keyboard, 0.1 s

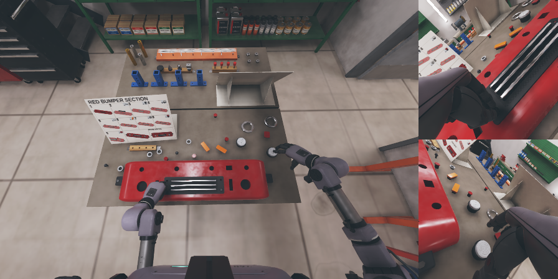R 390 733 175, -1 100 3, -57 -3 82, 96, tips 15 -12 123, 26 105 124, 5 106 125, -16 106 122, -40 102 103. L -233 793 20, 0 100 3, -24 3 -97, 2, tips 15 -37 125, 21 -54 126, 5 -55 125, -11 -40 66, -27 -37 60. Base. Head 0 69. Camera 875, 0 93 36, 100 0 0

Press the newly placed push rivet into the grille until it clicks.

L> f3 x2 thumb 0 -2 0 middle 0 1 1
